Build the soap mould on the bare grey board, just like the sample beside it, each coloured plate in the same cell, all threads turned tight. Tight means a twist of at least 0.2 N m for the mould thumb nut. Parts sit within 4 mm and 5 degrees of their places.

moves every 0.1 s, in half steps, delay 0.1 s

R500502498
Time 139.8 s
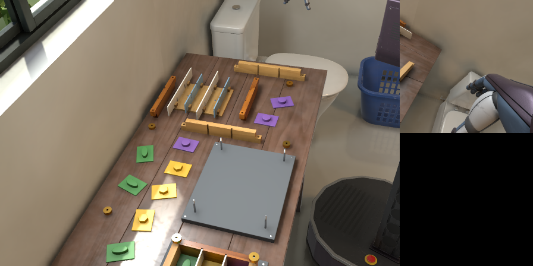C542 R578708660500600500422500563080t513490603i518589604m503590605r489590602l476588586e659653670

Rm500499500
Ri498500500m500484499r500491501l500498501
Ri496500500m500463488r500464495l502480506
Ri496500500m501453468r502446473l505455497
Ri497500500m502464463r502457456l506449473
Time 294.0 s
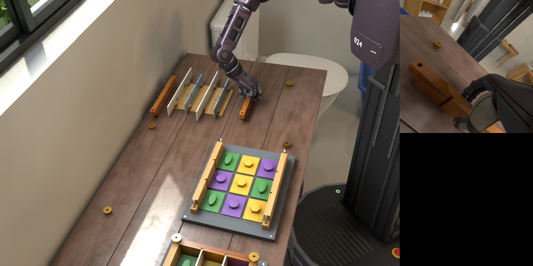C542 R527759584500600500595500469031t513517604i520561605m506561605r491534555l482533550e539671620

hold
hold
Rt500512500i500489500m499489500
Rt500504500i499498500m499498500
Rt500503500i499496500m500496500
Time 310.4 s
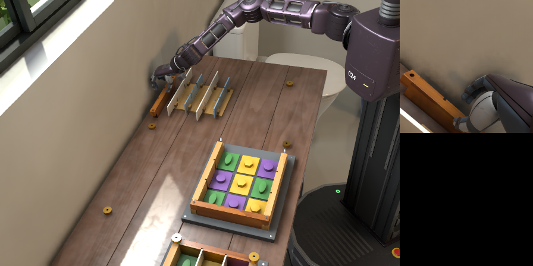C542 R447751595483598506406482529031t512517605i520561606m506561606r492533556l482533550e532685613

hold
hold
R505522497e494496492
R505542495500502500500e493506486
R503544497
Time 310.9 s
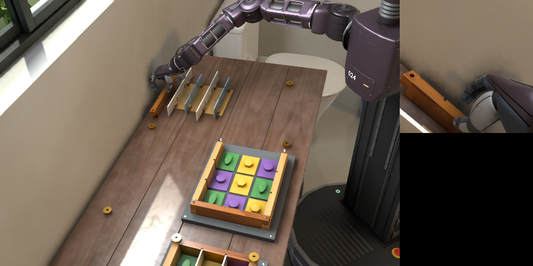C542 R447753595483598506406482529031t512517605i520561606m506561606r492533556l482533550e531686611

R502534499
R502518499
hold
hold
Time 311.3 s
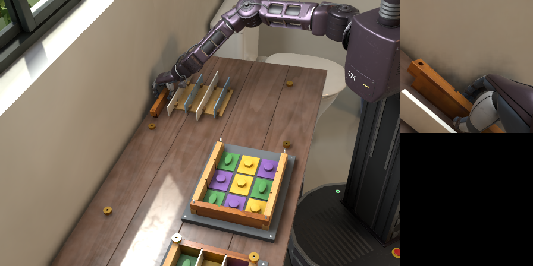C542 R447759594484598506406483530031t512517605i520561606m506561606r492533556l482533550e531688610

hold
Rt500512500i500488500m500488500
Rt501505499i500497499m500497499
Rt500504500i500496500m500496500
Rt500501499i500498499m500498499
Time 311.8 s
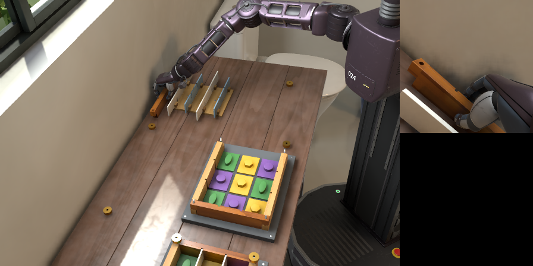C542 R447759594483598506406483530019t512523604i520555605m506555605r492533556l482533550e531688610

Rt501508498i500493499m499493498r500500499l500500499
Rt501515496i499491498m499491497r500500497l500500498
Rt502517495i499491498m499492497
Rl501500498
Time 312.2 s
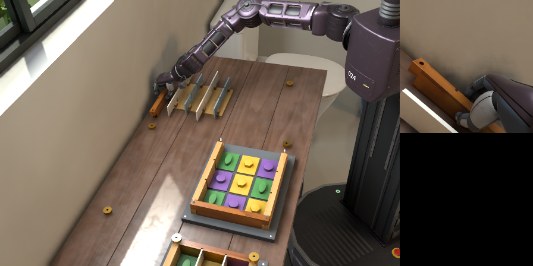C542 R447759594483598506406483530014t513525604i520552605m505552605r492533555l482533549e531688610

Ri499491497m500492497r500500498l501500498
Rr500500498
Rr500500498l500500498
hold
Rm500493497r500500498l500500498
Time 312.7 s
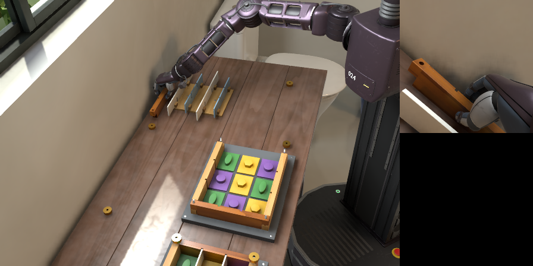C542 R447759594483598506406483530013t513526604i520551605m505552605r492533551l482533546e531688610

R502496499
R503478497500498500500
R504454491500496500500t501516494r500501498l500501499
R513432470500488500500
R524418446500478500500
